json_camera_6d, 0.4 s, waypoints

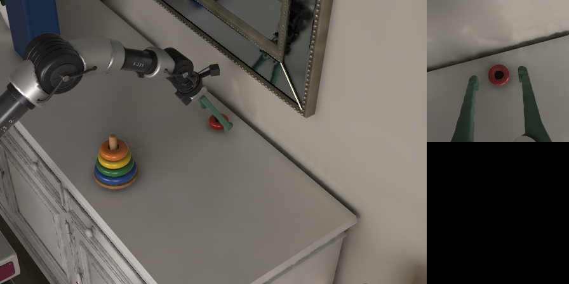R 8 -74 1967, 40 43 80, 57 57 -59, 96. Camera 1320, 3 -73 -68
{"arm": {"position": [0.008, -0.074, 1.967], "rotation": [0.715, -0.699, 0.019, 0.571, 0.568, -0.593], "gripper": 0.096}}

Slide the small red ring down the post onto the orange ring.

{"arm": {"position": [0.015, -0.064, 1.982], "rotation": [0.715, -0.698, 0.021, 0.571, 0.567, -0.594], "gripper": 0.080}}
